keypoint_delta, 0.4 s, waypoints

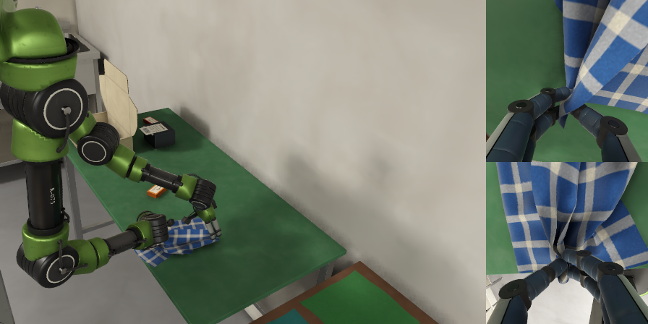R -239 1035 1132, -12 93 36, 39 38 -84, 0, tips 0 -9 145, 12 3 147, -12 5 147. L -13 1031 1191, 33 94 2, -42 13 90, 0, tips 0 2 145, 12 -5 147, -12 -3 147. Base. Camera 1071, 4 52 85, 100 -9 0

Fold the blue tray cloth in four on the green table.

R501502497503504492503502492t500529483i500476486m500477487 L501508495504500495504499495t500472481i500525487m500523486 B500500500
